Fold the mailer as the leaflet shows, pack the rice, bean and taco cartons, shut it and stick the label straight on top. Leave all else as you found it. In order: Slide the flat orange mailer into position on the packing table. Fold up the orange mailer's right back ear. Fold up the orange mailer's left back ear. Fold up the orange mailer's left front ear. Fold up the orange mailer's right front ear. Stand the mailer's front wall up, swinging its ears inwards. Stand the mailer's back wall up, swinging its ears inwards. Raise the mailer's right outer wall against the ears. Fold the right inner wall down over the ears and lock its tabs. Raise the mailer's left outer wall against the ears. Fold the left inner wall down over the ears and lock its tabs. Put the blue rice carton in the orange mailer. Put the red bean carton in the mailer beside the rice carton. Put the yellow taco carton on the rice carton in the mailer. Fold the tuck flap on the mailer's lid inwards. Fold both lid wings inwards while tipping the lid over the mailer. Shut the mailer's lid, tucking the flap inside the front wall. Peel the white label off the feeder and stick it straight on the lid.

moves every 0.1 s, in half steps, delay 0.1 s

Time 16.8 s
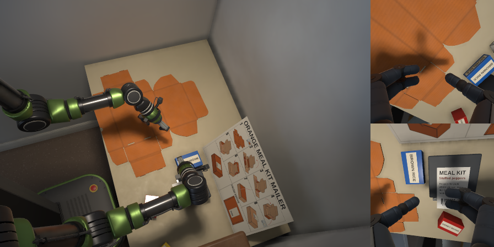C566 R528800319507599515534512407045t500469629i512530631m488530631e451733261 L495806375516599500584487448045t500532629i512470630m488470630e392738355

R543502477504548498500 L563488465500494494500
R542504476504548498500 L563488465500494494500
R539506476504548498500 L561488467500494494500
R539506476506548500500 L563488468500494494500
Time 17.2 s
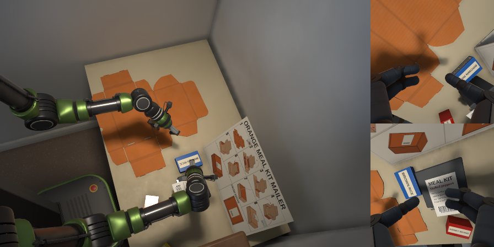C566 R536801315511598515506515401045t500469629i512530631m488530631e450734259 L506804370518598501586484451045t500532629i512470630m488470630e400736355

R539508476506548500500 L563488468500494494500
R537508475506546500500 L563488468501494496500
R530506479504540498500 L553490473501494496500
R524504484503532500500 L540492477
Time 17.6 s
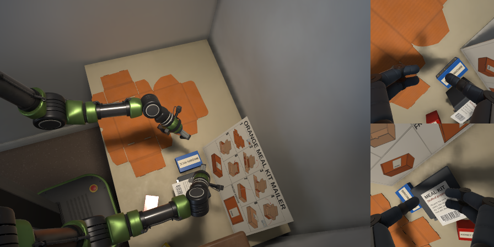C566 R543802311515598515479518404045t500469629i512530631m488530631e450734258 L517803365521598502587482454045t500532629i512470630m488470630e408734355

L521494487
R504500496
hold
hold
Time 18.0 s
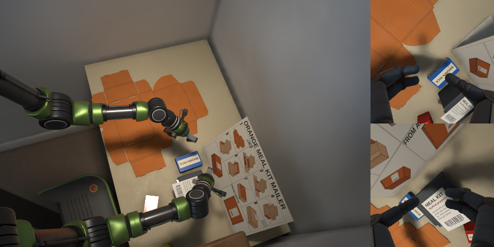C566 R545803310516598514468519407045t500469629i512530631m488530631e450734258 L522802362522598502587482455045t500532629i512470630m488470630e410733355

hold
hold
L499500501
R499498501 L500500503
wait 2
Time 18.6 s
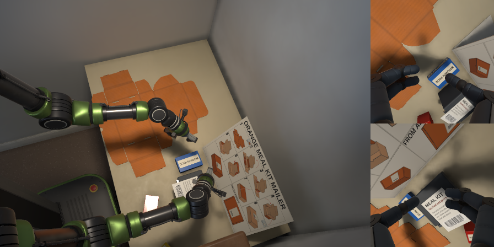C566 R545803310516598514468519407045t500469629i512530631m488530631e450734258 L522802363522598502587481455045t500532629i512470630m488470630e410733355

R499498501
L497498500
hold
R497498500
B499507500
B497518501
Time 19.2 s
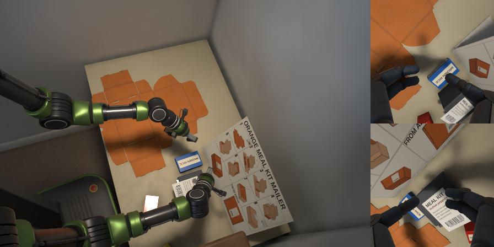C566 R545803310516598514468519407045t500469629i512530631m488530631e450734259 L522802363522598502587482455045t500532629i512470630m488470630e410733356

B494533501
B492545501
B491555501
B490561502
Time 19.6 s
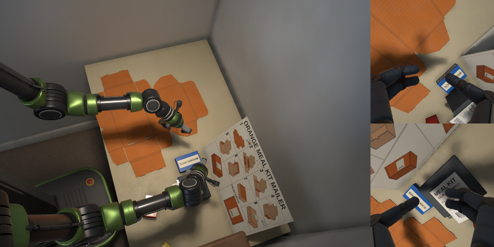C566 R536803325516598514469519407045t500469629i512530631m488530631e440734273 L512802378522598503588482455045t500532629i512470630m488470630e400733370

B489564502
B489565502
B490562502
B491556502
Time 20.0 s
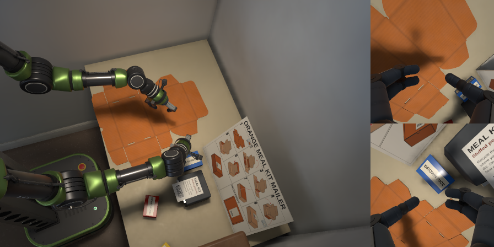C566 R520803349516598514469518407045t500469629i512530631m488530631e426734296 L497802401522598502588481456045t500532629i512470630m488470630e385733393

B492547501
B493536501
B496523501
hold
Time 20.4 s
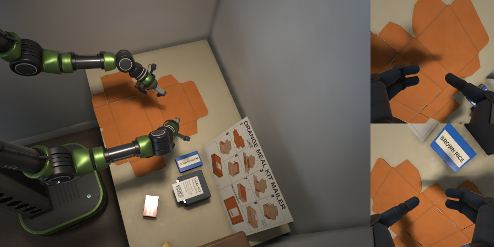C566 R511803364517598514470518406045t500469629i512530631m488530631e417734310 L487802416522598502588481456045t500532629i512470630m488470630e376733406

hold
hold
hold
hold
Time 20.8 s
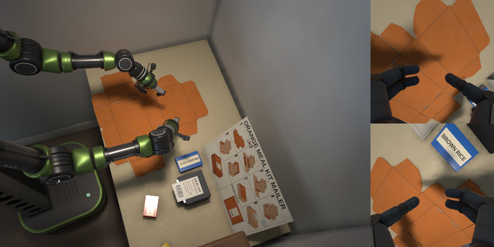C566 R512803362516598514470519407045t500469629i512530631m488530631e417734310 L488802414522598503588482456045t500532629i512470630m488470630e376733406

hold
hold
hold
hold
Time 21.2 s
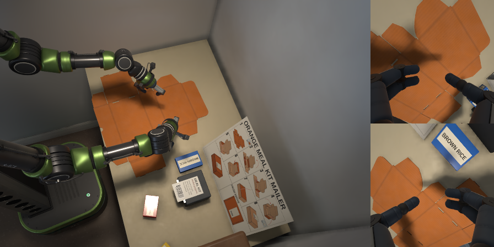C566 R511803363516598514470518407045t500469629i512530631m488530631e417734310 L487802416522598502588481456045t500532629i512470630m488470630e376733406

hold
hold
L497498500
hold
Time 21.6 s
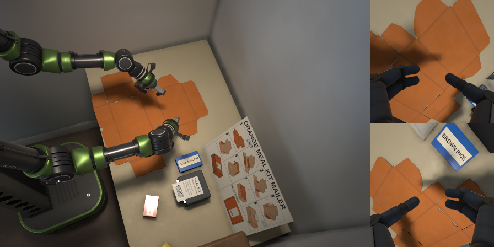C566 R512803363516598514470519407045t500469629i512530631m488530631e417734310 L488802415522598503588482456045t500532629i512470630m488470630e376733406

E492503
E469510
E442519
E425524
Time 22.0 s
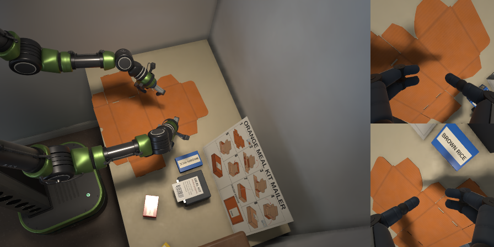C566 R511803363516598514470519407045t500469629i512530631m488530631e417734310 L487802415522598503588482456045t500532629i512470630m488470630e376733406

E430523
E453515
hold
hold
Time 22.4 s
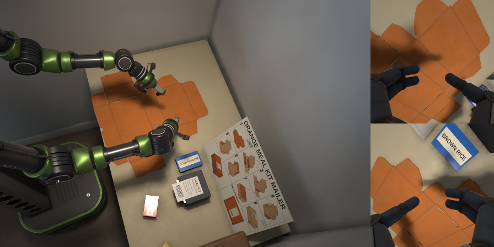C566 R512803363516598514470519407045t500469629i512530631m488530631e417734310 L487802415522598503588482456045t500532629i512470630m488470630e376733406

hold
hold
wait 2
L498532499
R498504499 L499566497
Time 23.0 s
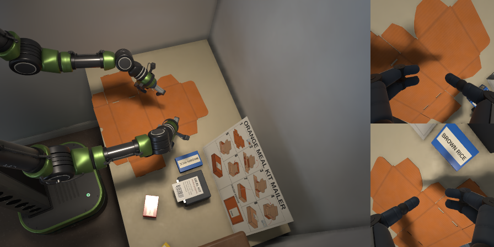C566 R511803363516598514470519407045t500469629i512530631m488530631e417734310 L487803415522598503588481456045t500532629i512470630m488470630e376733406

R498532499 L499594497
R499564497 L501598498
R499588497501500498500 L501598498499498497500
R501594498 L499594497
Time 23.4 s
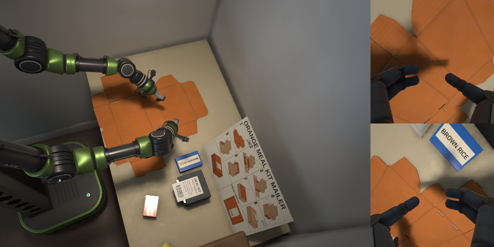C566 R512812363516598514470519407045t500469629i512530631m488530631e420733311 L488819415522598502588481456045t500532629i512470630m488470630e384730407

R499592497 L498578499
R498584499 L496556500
R496568500 L495530502
R495548502
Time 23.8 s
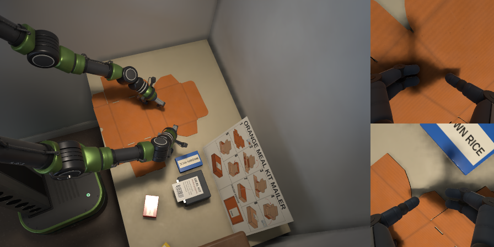C566 R512827363517597515470519407045t500468629i512530631m488530631e428729314 L488830415522597502588481457044t500532629i512470630m488471627e396722410

R495526506 Li500499501m500499504
R496512514 L494506499500500500500m500498505
R494502517 Li500498502m500497506
R494498519 Lm500496507
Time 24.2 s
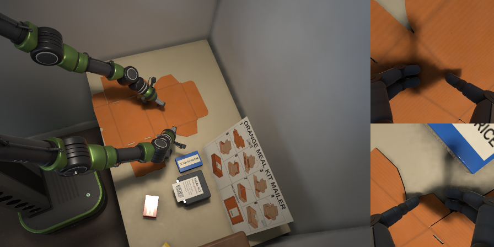C566 R511830364517597514470519407045t500468629i512530631m488530630e431727316 L488830415521598503589482457044t500532629i512471629m488471627e398721410

R493490515 L492506499i500498502m500496507
R492480512 Li500498502m500496507
R491468509504500500500m500496499 Li500498502m500496508
R492458514510500498500m500494498
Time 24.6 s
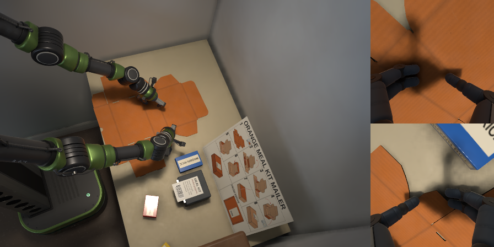C566 R510827366517597515470519406048t500468629i512530631m488536632e428729315 L489830415520598503589483457045t500532629i512470630m488470628e399720410

R487452518515500496500m500492498 Lm500496508
R484450526518500495500m500491498
R478450538523500493500m500489497 Lm500496508
R472454553525498494500m500493499
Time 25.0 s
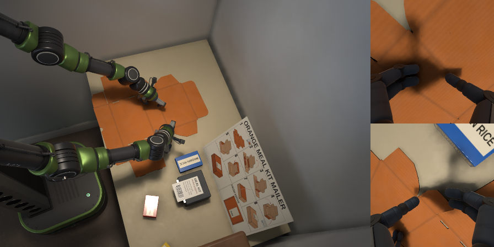C566 R509818368521595523472529408048t500468629i512530631m488537631e421732312 L489830415520598503589483457045t500532629i512469631m488469629e399720410

R466466566522498495500t500504499i500497499
R461484572518500495500t500505498i500496498m500493501
R463506573t500506498i500496499m500494503 Li500501499m500495507
R465524568508502497500t500505499i500496500m500498504
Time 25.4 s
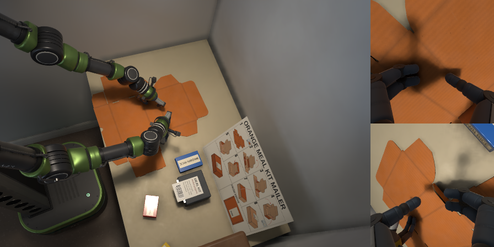C566 R504813379523592533474538411036t500473628i512527629m488525626e415734312 L488829415521598503589482457045t500532629i512469632m488471630e399720410

R471538559507500499500t500505499i500496500m500500503 Lm500493507
R477540551t500505499i500495499m500496500
R479554541505500498500t500502500i500497500m500497500 Lm500493508
R483560534t500503500i500496500m500497500 Lm500493508
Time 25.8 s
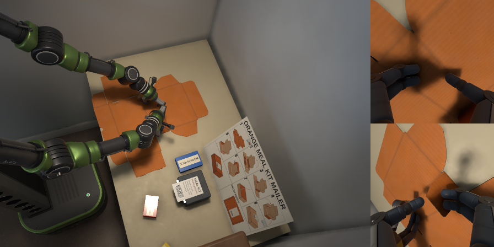C566 R499820388524590536475541413028t500478627i512522629m488525629e417733316 L488830415520598502589483458045t500532629i512469631m488470630e399720410

R489552524t500503500i500496500m500497500 Lm500492508
R494536513t500504499i500496499m500497500
R499518506t500496502i500502501m500499502
Rt500495503 Lm500492508
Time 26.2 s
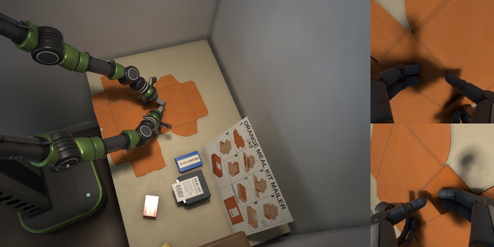C566 R498827391525590536474542413022t500481627i512519629m488522629e422730320 L489829415520598502589483458045t500532629i512469631m488470630e399720410

Rm500501503
Ri500502501 Lm500491508
hold
R500506500
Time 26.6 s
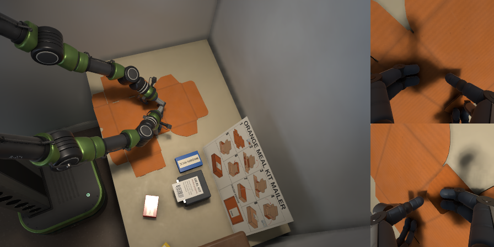C566 R498827391524590536474541413028t500476630i512522631m488522630e423730321 L489829415520598502589483457045t500532629i512469631m488470630e399720410

R500508500
Rt500498500i500502500m500504503 L490510502m500490507
R503492497 L485494519
R503472493t500499500m500505503 L477476540
R507454484t500498500i500503500m500508503 L465464572m500488506
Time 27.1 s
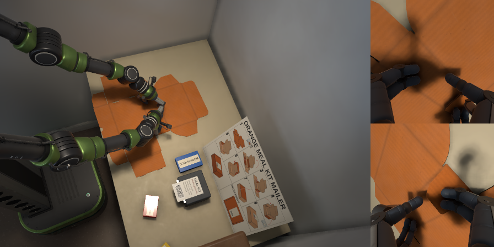C566 R498826391524590536474541413032t500475630i512524631m488523632e421731319 L488828417521598502589482457045t500532629i512469631m488469634e393724410

R509440475501500498500m500507501 L453466599
R512440464498500499500t500496500i500504500m500507500 L447470618m500500498
R518448455497500501500 L444480628m500507495
R523456449497500501500t500496500i500504500m500502499 L453488619m500508494
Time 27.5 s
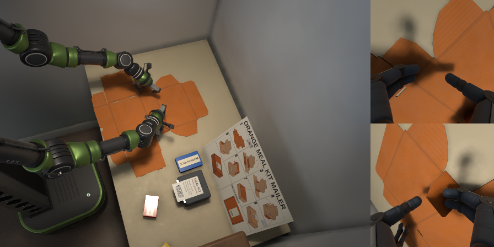C566 R501816386524590535474541412041t500471630i512528631m488531633e415734314 L480823436522597502588481457048t500532629i512469631m488464634e382730415

R527458446497500501500m500499498 L462502599
R520452465492502503500 L477506566
R501444503486502507500 L486506535
R480460544480502511500
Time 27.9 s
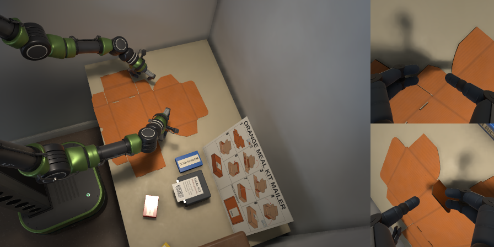C566 R504809380522592532473537411044t500469630i512530631m488530631e413735311 L475824449522597502588481457045t500532629i512469631m488469631e381729420

R463494571475504511500
R461538577476504509500
R464572569480502504500
R473582551486500502500
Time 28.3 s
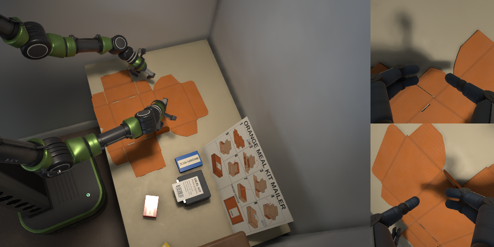C566 R498812391518597518470523408044t500469630i512530631m488530631e416733318 L475824450522597502588481457045t500532629i512469631m488469631e381728421

R480576535491500500500
R485554518
L497498497
R496508500
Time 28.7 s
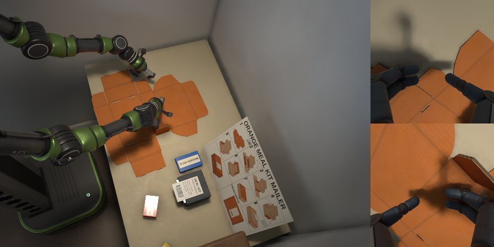C566 R496823396517597514470519407044t500469630i512530631m488530631e421730325 L475824450522598502588481457045t500532629i512469631m488469631e381729421

hold
hold
hold
R499520502 L498514499
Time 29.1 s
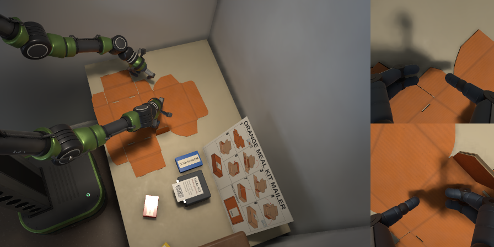C566 R496823396517597514470519407044t500469630i512530631m488530631e421730325 L475824450522597502588481457045t500532629i512469631m488469631e381729421

R497538501 L498530499
R497546501 L498534499
R498538499 L499528497
R498522499 L501514492
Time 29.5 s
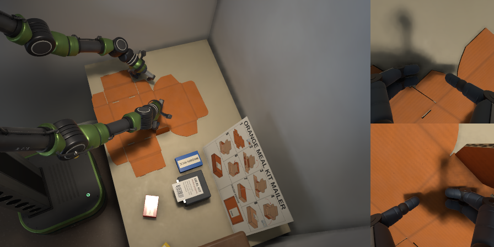C566 R496830397517597515470519407044t500469630i512530631m488530629e427725330 L475829450522598502588481457045t500532629i512469631m488469631e386725423

L502506486
Rm500501504 L506502483
L507498484
Rm500502505 L508490488m500500501
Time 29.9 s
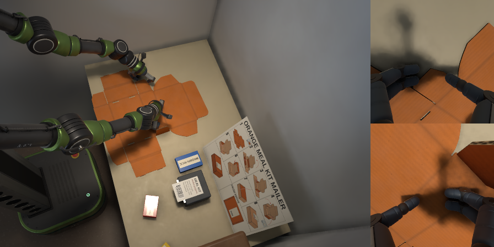C566 R496830397517598514470518407044t500469630i512530630m488529627e430723332 L476830448522597503588481457046t500532629i512469631m488468630e388724423

Rm500503506 L502480490
L503468488498500495500m500504500
Ri500501502m500503507 L502458486495500491500m500506499
Rm500503508 L505452478493502486500m500507498
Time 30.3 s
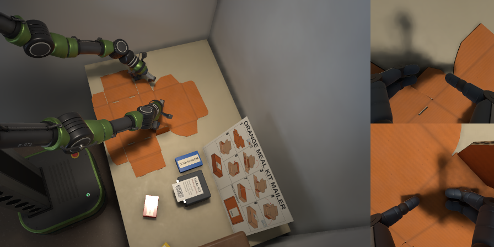C566 R496830397516598513469518406044t500469630i512530630m488530628e430723332 L476825447524597502588479457048t500532629i512469631m488465632e383728420

L507450470490502482500
L511450457489502480500m500509497
Rm500502508 L517454444487502476500m500506499
L521468430489500480500t500496499i500503499m500507500
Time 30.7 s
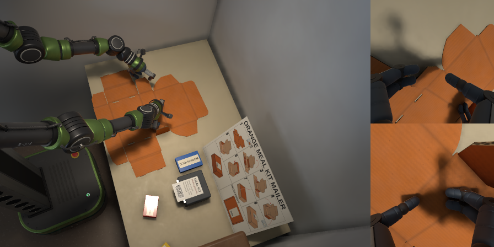C566 R496830397516598513470517406045t500469630i512531631m488531629e431722333 L478816442535594497584468456047t500532629i512469631m488465629e375732416

L524486423491500485500t500495499i500504499
Ri500499499m500503507 L524506423493500490500t500495499i500505499m500504503
L523524429t500495498i500505499m500501504
Rm500505507 L523540438496500494500t500494498i500505499m500498505
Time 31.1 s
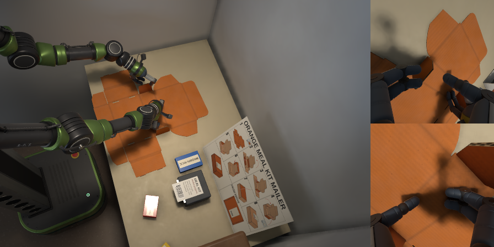C566 R496830397516598513469518406044t500469630i512530631m488529630e431723332 L481814430540591493581461457035t500526628i512474630m488474629e373733412

Rm500506507 L523542449t500494498i500505499m500503500
L516554455498500495500t500498500i500503500m500502500
L512562464t500498500i500503500m500503500
R494510493m500505508 L509552475t500497500i500503500m500503500
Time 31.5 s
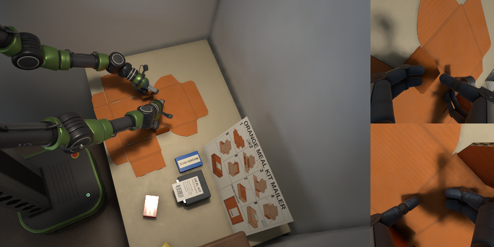C566 R496830397516598513469517406044t500469630i512530631m488530630e431722333 L485822421543590492580458457027t500521627i512479629m488476629e379731412

L505536489i500503499m500503500
Rm500506508 L504520495t500504503i500498501m500500502
R492508494 Lt500506503i500495502m500497503
R479496488 L501496503
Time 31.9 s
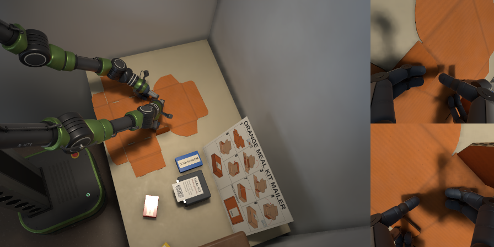C566 R496829397516598513469517406044t500469630i512530631m488530631e430723332 L485827420543590492580458458027t500523629i512479630m488478629e385728413

R462480483 L499478508
R442470474m500508506 L493462515t500503500i500497500m500494503
R412466461m500509504 L490446522
R389470450m500505500 L482440529500500500500t500504500i500496500m500493501
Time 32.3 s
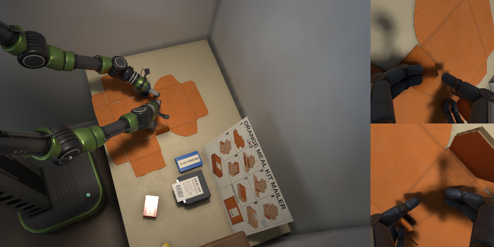C566 R489826394517598514470518406047t500469630i512530631m488535637e415733321 L486822422542590492580458458035t500526629i512475631m488474632e378732411

R373476445m500497495 L480444539502498501500
R372482444m500495494 L479452547503498503500t500504500i500496500m500496499
R373486445m500495495 L480458555i500497500m500499499
R379490448 L477462556501500503500
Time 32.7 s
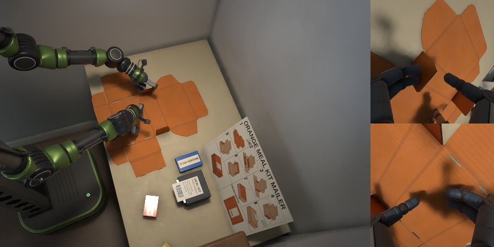C566 R468822385518597514470519407045t500469630i512530631m488531632e395738305 L482814430541591493581460458044t500530629i512471631m488469631e372734412

R397498456 L452476544502500505500t500501500m500501499
R423506465 L420496526504500506500
R454506479 L394512507505498509500
R478504490 L381522492506498511500
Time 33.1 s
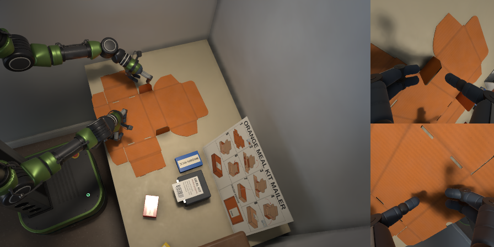C566 R453823378518597514470519407044t500469630i512530631m488530631e385739295 L471812436538592495583463457045t500531629i512470631m488470631e362736410

L376524483505498513500
L377526482505498513500
L377528480505498513500
L376528479507498514500
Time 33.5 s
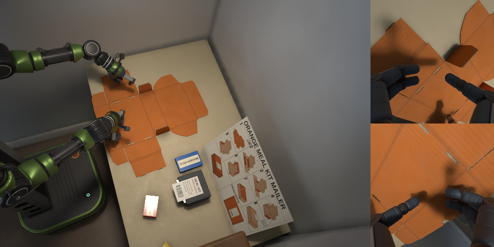C566 R452823378517597515470519407044t500469630i512530631m488530631e384738294 L450816433531595498585471457045t500531629i512470631m488470631e346739402

L376528479507498514500
L380528479507498514500
L403532482
L429532488503500508500
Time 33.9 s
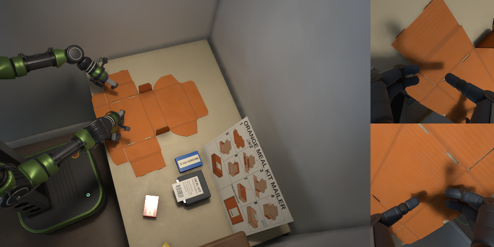C566 R452823378517597515470519407044t500469630i512530631m488530631e384739294 L430821430524597502588479457045t500531629i512470631m488470631e333738394

L461524493
hold
hold
hold
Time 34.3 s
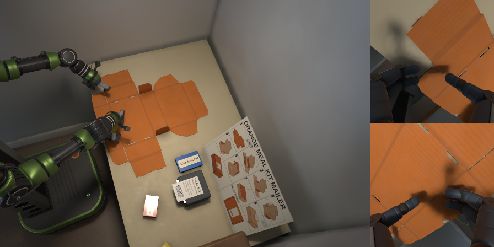C566 R453823378517597514470519407044t500469630i512530631m488530631e384739294 L425824429522597502588481457045t500531629i512470631m488470631e331738392

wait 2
R498502499 L498500499
R498520499 L498514499
R496538498 L498530499
R496544498 L499534497
